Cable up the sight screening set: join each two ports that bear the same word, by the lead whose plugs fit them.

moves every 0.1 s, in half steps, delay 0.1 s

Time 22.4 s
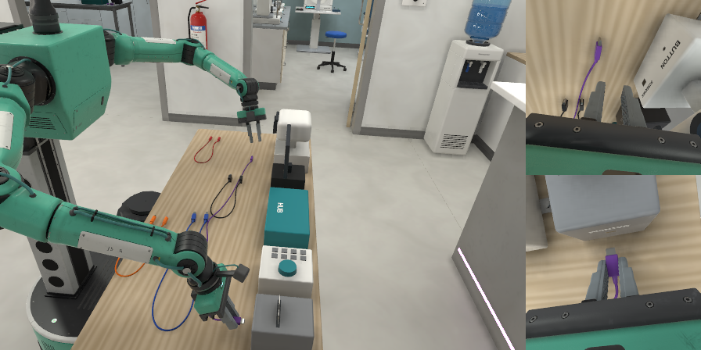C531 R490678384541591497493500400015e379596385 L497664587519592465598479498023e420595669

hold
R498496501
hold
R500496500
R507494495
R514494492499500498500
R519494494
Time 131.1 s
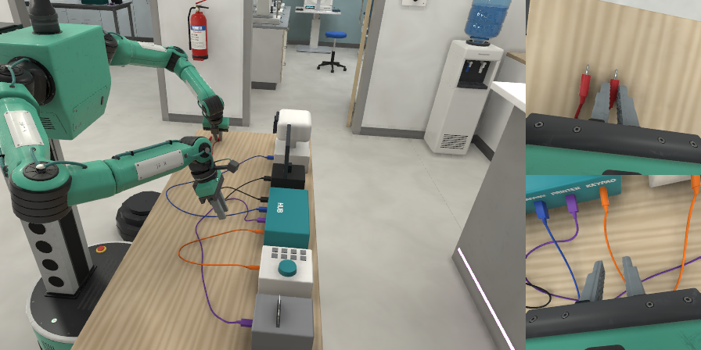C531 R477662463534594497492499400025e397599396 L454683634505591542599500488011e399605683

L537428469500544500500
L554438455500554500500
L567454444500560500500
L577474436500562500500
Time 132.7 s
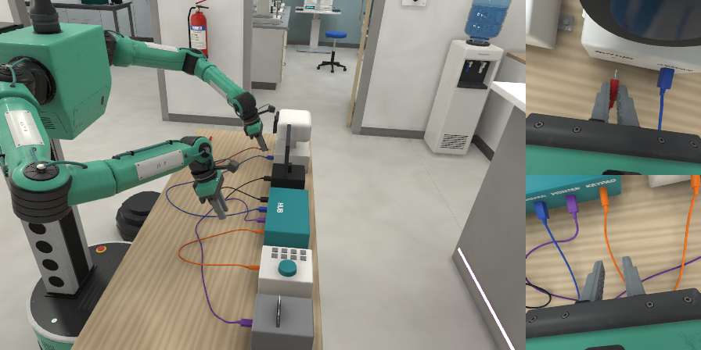C531 R477662463534594497492499400025e396599395 L507677595540591496492500400011e422604663

hold
L503498507
L510498513501498497500
L514496511
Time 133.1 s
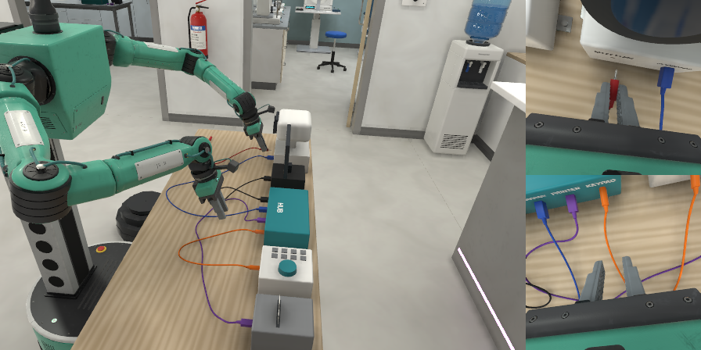C531 R477662463534594497492499400025e396599395 L507677596541591497492500400011e422604663

L512498503
L513498499
L514498498
L514496498
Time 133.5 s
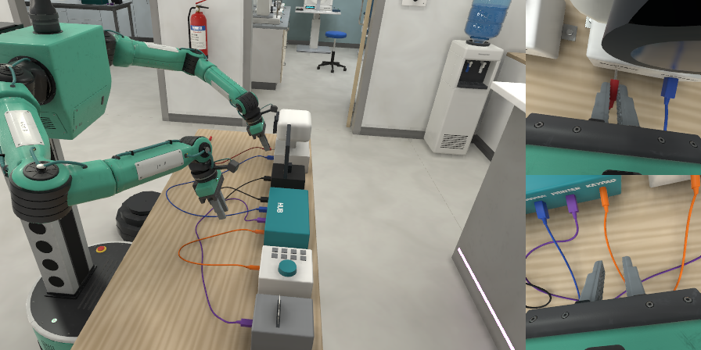C531 R477662463534594497492499400025e396599395 L510677597541591497493500400011e423604662

L517496499
L519498498500500496500
L520498500499500492500
L523498499
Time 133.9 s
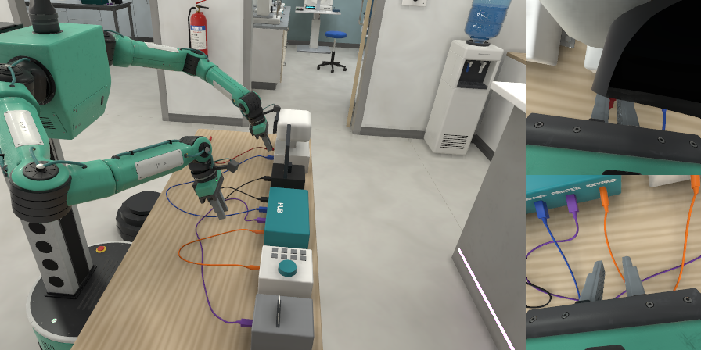C531 R477662463534594497492499400025e397599396 L513676596542591497493500400011e424604660

L528496499
L524496500
hold
hold
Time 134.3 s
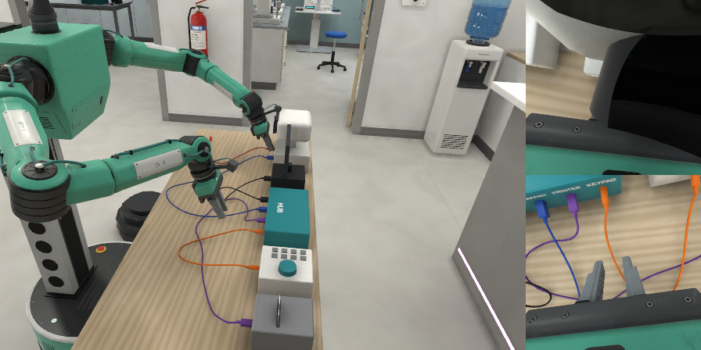C531 R476662463534594497492499400025e397599396 L514676596542591497493500400011e425604659

L511498500500500496500
L503498501499500498500
L500498500
L498498501500500500500
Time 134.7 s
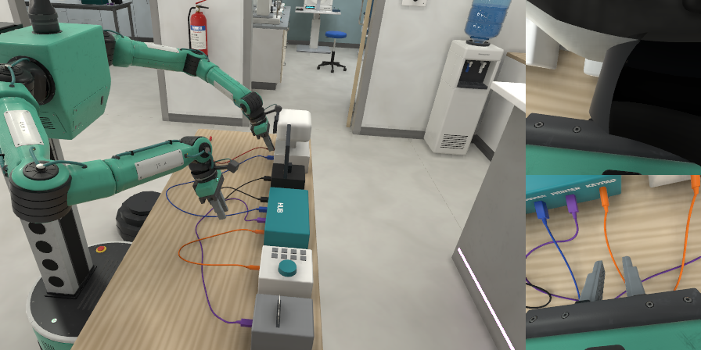C531 R477662463534594497492499400025e397599396 L514676596541591497492500400011e425604660

L497498499
hold
hold
L497498499499500498516
hold
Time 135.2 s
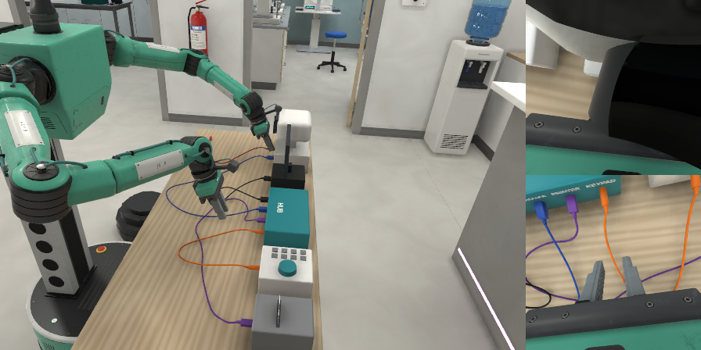C531 R477662463534594497492499400025e396599395 L514676596541591497492500400012e425604660

hold
hold
L492486501
L481462502
